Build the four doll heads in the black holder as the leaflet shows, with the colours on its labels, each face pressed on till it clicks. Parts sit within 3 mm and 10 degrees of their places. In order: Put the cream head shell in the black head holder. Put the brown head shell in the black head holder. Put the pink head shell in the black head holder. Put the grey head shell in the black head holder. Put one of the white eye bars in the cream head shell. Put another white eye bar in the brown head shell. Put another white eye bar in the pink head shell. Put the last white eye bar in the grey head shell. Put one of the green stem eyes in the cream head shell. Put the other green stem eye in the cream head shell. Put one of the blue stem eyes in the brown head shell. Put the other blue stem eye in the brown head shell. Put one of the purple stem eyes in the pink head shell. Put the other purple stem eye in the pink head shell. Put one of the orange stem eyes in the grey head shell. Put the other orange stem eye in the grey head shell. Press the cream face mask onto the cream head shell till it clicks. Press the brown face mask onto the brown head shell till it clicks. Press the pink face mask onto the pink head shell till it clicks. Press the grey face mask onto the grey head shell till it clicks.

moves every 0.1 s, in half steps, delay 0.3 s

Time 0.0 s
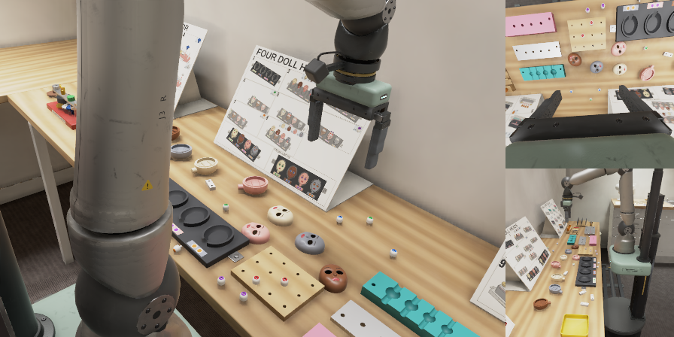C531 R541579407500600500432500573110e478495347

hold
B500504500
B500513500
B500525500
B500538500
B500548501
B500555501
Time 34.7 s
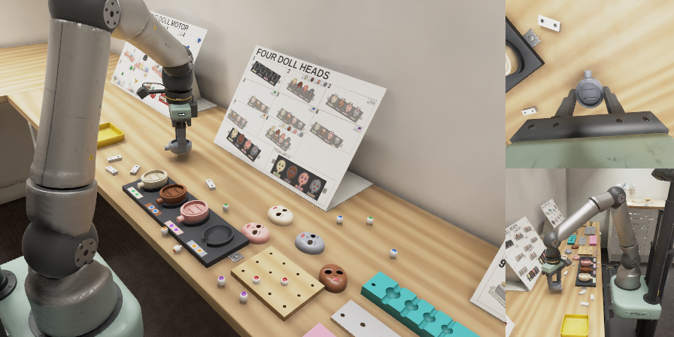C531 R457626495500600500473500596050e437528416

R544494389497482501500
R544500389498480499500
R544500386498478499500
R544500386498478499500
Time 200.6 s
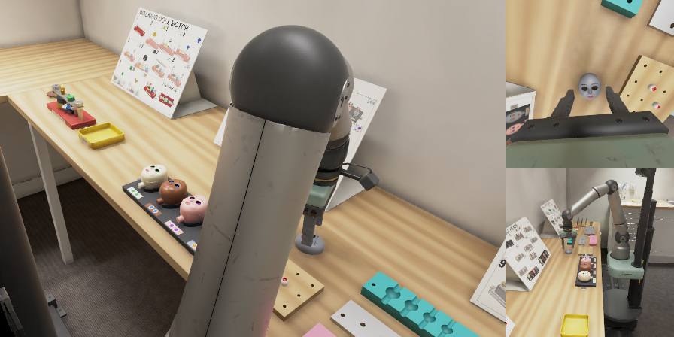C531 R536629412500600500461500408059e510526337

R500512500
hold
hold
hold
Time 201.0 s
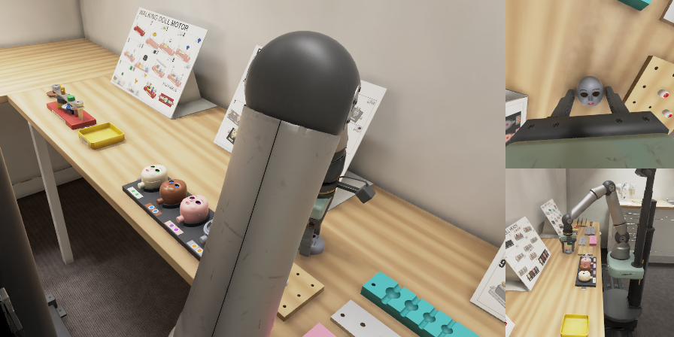C531 R536635412500600500461500408059e513528340

R500500500500502500460
R500500500500502500460
R500500500500500500460
R500500500500498500490
R500496500500500500490
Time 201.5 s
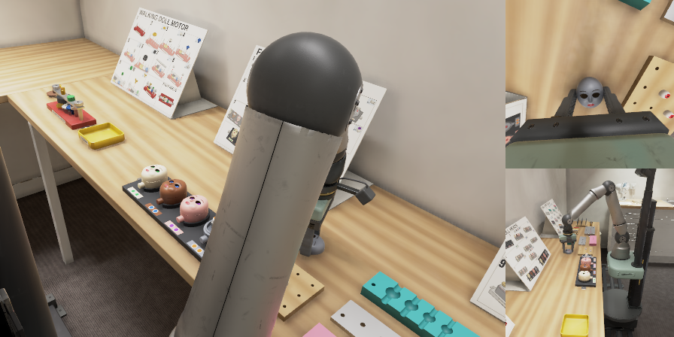C531 R536636412500600500460500408049e513528340

R500480500500500500490
R497458501500496500500
R490432501500482500500
R477414500500464500500
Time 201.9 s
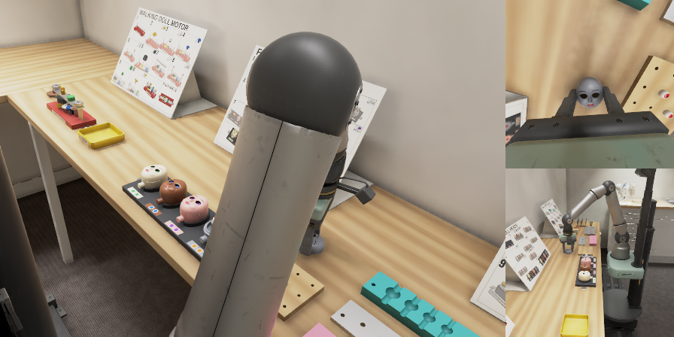C531 R536635412500600500460500408049e513528340

R440426499500442500500
R406450497500424500500
R389474498499416502500
R386490499499414502500
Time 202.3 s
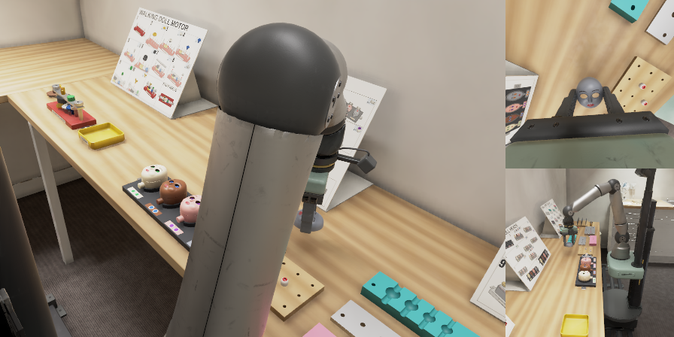C531 R531619412500600500480500402049e507525334

R391500499500422500500
R399506497500436500500
R419512498499456502500
R437516499499474502500
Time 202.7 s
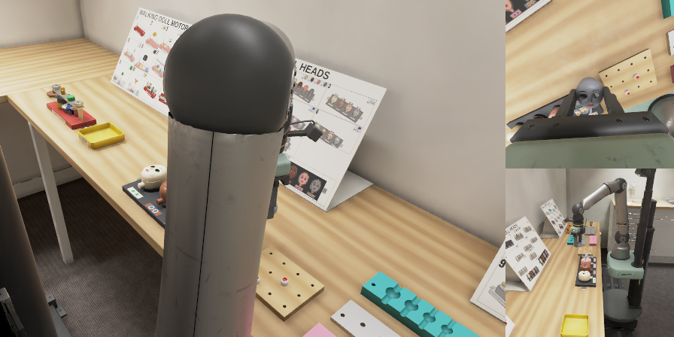C531 R507614412500600500543500410049e498523328

R463520499502488501500
R486520501
R496510500
hold
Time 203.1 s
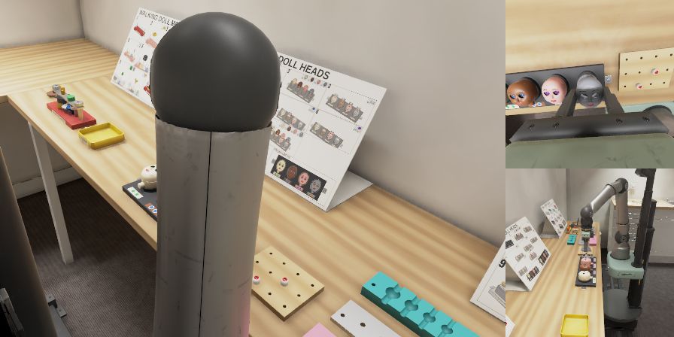C531 R490617412500600500568500427049e495523328

R500500500
hold
hold
hold
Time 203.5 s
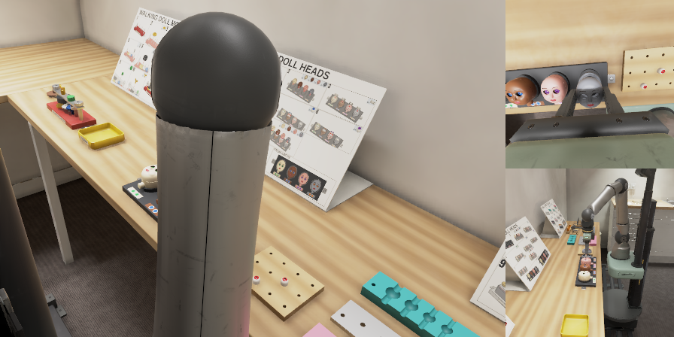C531 R489619412500600501568500427049e495523329

R501512498498502499500
R503524499498504499500
R503526499
R500520500502502501500
R500514500
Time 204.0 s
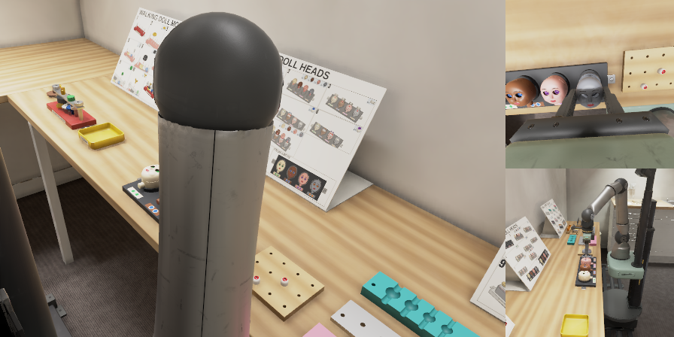C531 R489620412500600500568500426049e496523330

R500510500
R500510500
R500510500
R500514500
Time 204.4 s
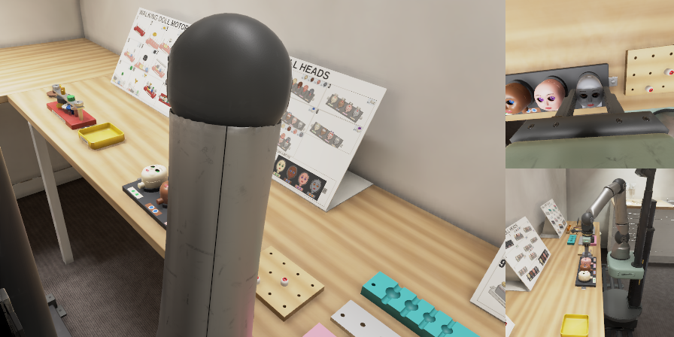C531 R489625412500600500567500425049e497524332

R502516501
R502518501
hold
hold
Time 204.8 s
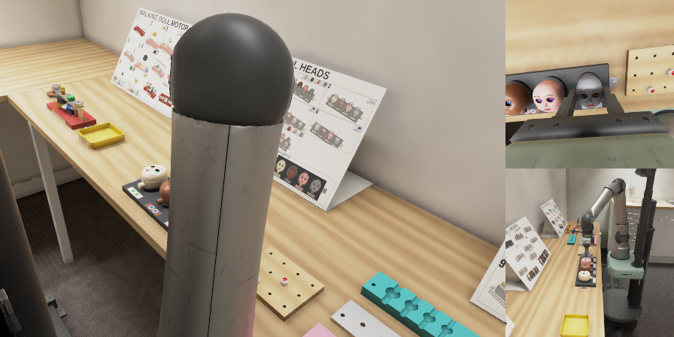C531 R489626412500600500567500425049e498524332

R502506501
R502498501
R502492501
R500488500
hold
R500498500
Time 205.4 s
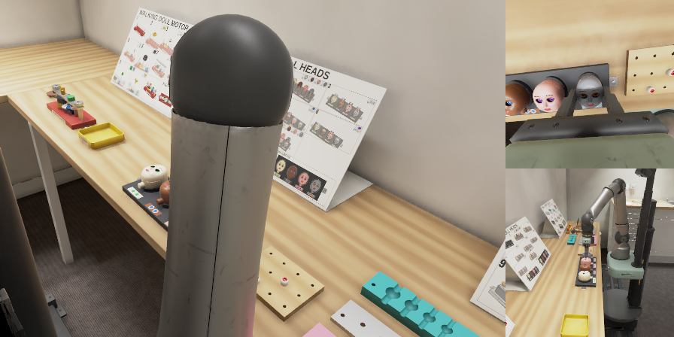C531 R489626412500600500567500425049e498524332

hold
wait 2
R500506500
R500512500
R500510500
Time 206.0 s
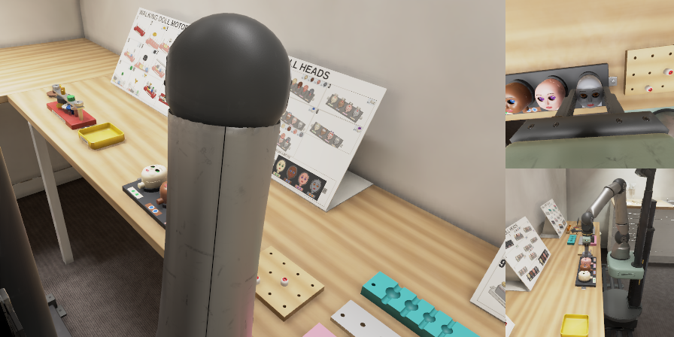C531 R489624412500600500567500425049e497524331

hold
hold
R502502501500500500511
hold
hold
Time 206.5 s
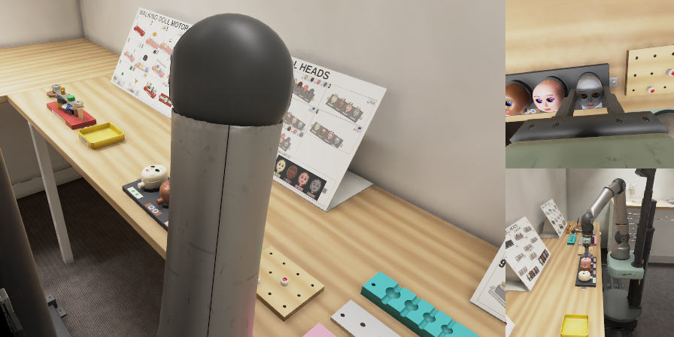C531 R489626412500600500567500425049e498524332

hold
R500490500
R500476500
R500454500
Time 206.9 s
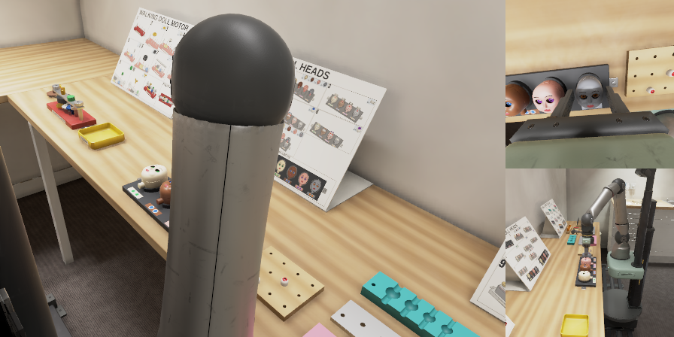C531 R490626412500600500567500425060e498524332

R503432502
R510422511
R522428521
R532444529
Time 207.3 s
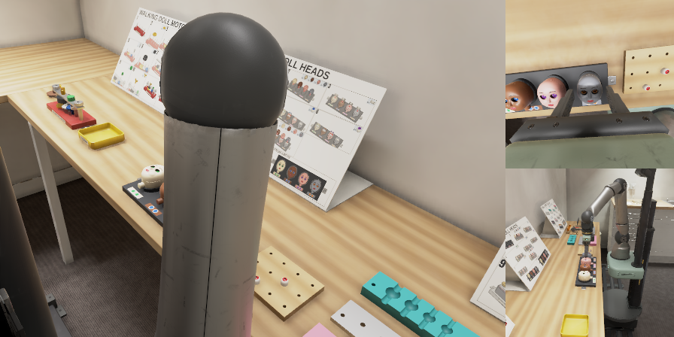C531 R490620412500600500567500425060e496523330

R533462530
R528478527
R519488519
R510496511
